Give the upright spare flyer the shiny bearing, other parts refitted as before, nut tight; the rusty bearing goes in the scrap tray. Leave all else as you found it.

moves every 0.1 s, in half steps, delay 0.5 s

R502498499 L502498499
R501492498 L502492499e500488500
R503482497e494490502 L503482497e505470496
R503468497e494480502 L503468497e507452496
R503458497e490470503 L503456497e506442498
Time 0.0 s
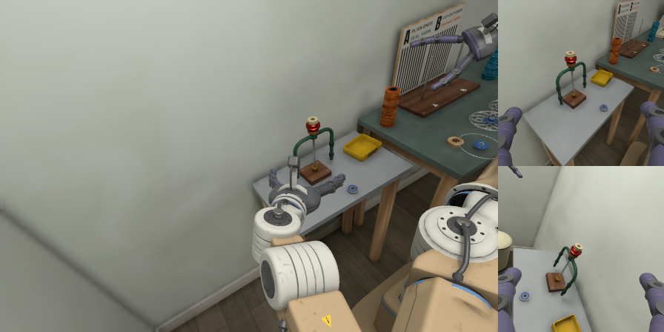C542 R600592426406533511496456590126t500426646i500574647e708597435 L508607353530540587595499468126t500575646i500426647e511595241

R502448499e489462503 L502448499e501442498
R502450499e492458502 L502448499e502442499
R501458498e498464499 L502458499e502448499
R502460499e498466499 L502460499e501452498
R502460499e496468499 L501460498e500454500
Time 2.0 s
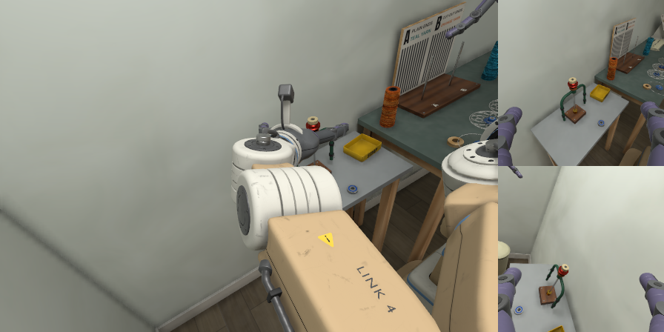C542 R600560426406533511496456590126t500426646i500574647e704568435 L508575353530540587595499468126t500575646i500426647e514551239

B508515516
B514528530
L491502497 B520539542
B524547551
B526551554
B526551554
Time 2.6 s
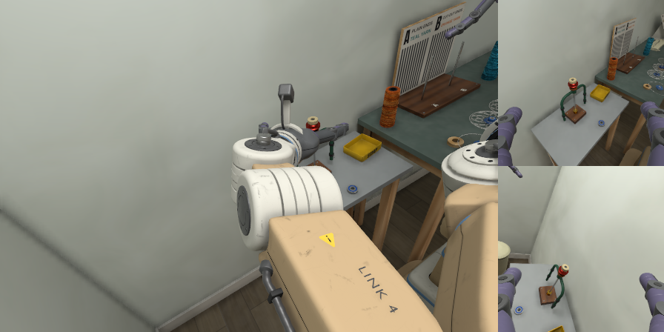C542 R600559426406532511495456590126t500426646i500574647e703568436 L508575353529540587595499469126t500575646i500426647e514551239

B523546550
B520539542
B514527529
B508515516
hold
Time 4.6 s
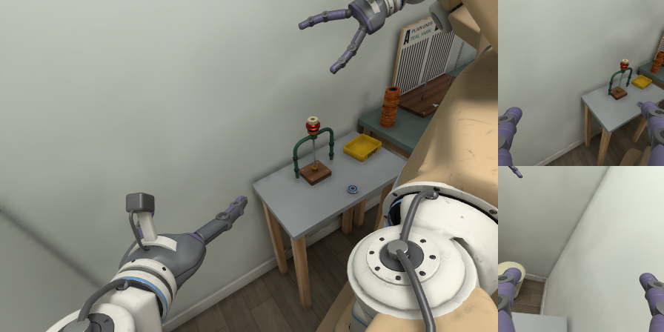C542 R528559409407533483469457585126t500426646i500573647e624568449 L461575313503540592600499498126t500575646i500426647e500551205

R501528516450518465500t500506500i500488500e494486500
R501524518451520462500t500507500i500488500e492476500
R501524516453522462500t500508500i500488500e492472500
R501526516455524461500t500508500i500489500e489472499
R501526516459526460500t500508500i500495500e485468498
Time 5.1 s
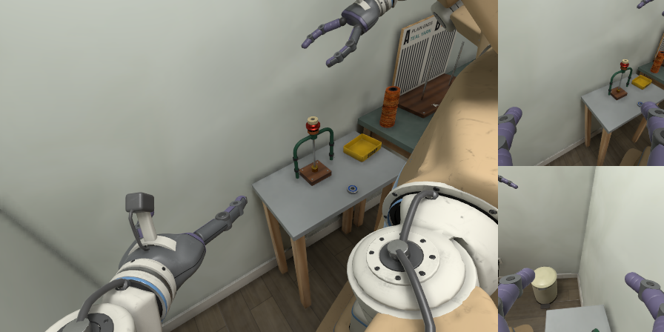C542 R528565412414544475471498596096t500442646i500555646e625567449 L461575313503540592600499498126t500575646i500426647e500551205

R501526516461528460500t500508500i500495500e485466498
R503526516463530459500t500509500e484464496
R503528516465532458500t500503500i500493499e481458493
R500526515469534459500t500515498i500476494e477458492
R500526515471538459500t500504499i500495499e472462492
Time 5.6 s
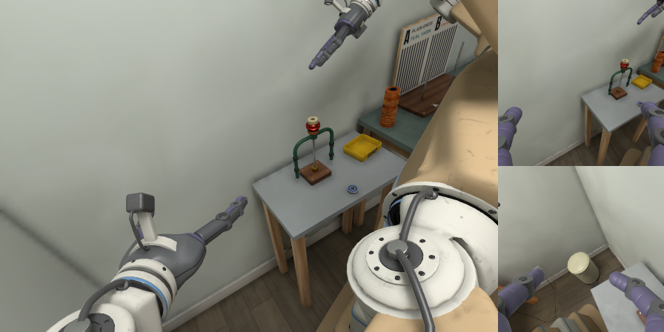C542 R527574417427559466498548588068t500453646i500538647e623561449 L461575313503540592600499498126t500575646i500426647e500551205

R500528515472540456500t500502500i500507501e470462490
R500526515477542457500e467460487
R500526515480544460500e467464487
R502526514482546460500e464468486
R502526514484546461500e462470484
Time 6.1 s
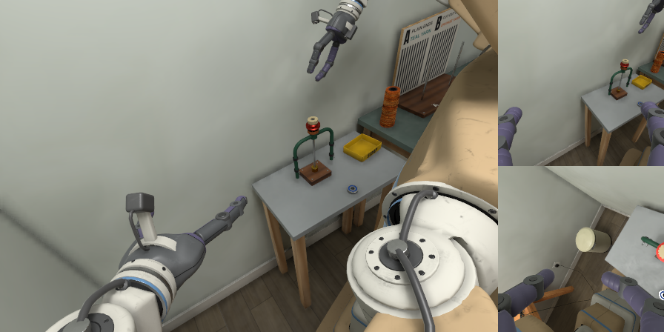C542 R527583422444573462549567556036t500469645i500521644e617549447 L461575313503540592600499498126t500575646i500426647e501551205

R500528515486548460500e459472483
R500526513487550464500e461472482
R502526512489554464500e463476482
R502526512494554466500e461482482
R502526512497554468500e459488483
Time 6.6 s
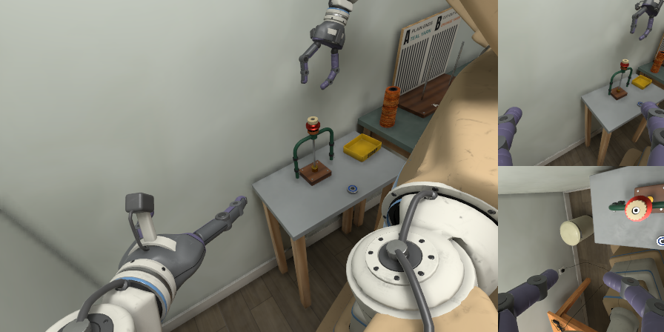C542 R527590426459583464584550519049t500467646i500533646e610541444 L461575312503540592600499498126t500575646i500426647e501551205

R502526512497556470500e459490483
R502528512500556471500e461492482
R502526512502558472500e464494484
R502526512503560474500e462500484
R503526511506558477500e466500485
